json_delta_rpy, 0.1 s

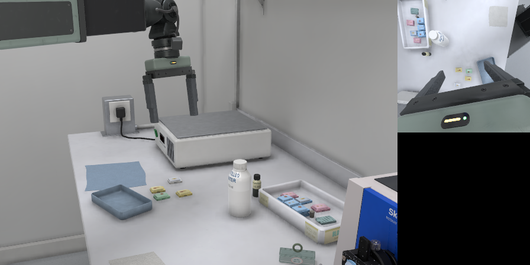R 705 -144 250, -9 -16 -98, -90 44 1, 110. Camera -274 -714 532, 85 44 -28, 45 -89 -1

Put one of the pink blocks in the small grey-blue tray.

{"arm": {"position": {"x": 3.7, "y": -23.1, "z": 0.6}, "rotation": {"roll": -0.6, "pitch": 0.0, "yaw": 5.1}}}
